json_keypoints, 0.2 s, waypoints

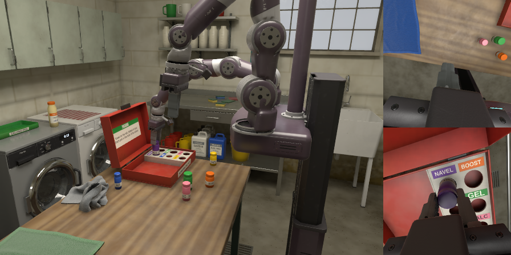R 612 -246 117, 11 -1 -99, -9 -100 0, 35. L 297 263 418, 10 1 -99, 0 -100 -1, 0. Base. Camera -22 1025 623, 31 -91 -29, -95 -32 1
{"right": {"points": [599.1, -243.7, 236.4, 614.8, -218.2, 117.0, 609.7, -272.8, 117.3]}, "left": {"points": [284.9, 261.8, 537.2, 296.9, 252.8, 417.7, 296.9, 272.8, 417.8]}, "base": [0.0, 0.0, 0.000]}

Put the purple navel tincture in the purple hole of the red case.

{"right": {"points": [599.1, -243.5, 218.0, 614.7, -220.2, 98.7, 610.1, -270.5, 98.9]}, "left": {"points": [285.3, 261.9, 537.0, 297.1, 252.6, 417.6, 297.1, 273.0, 417.7]}, "base": [-0.1, 0.0, 0.000]}
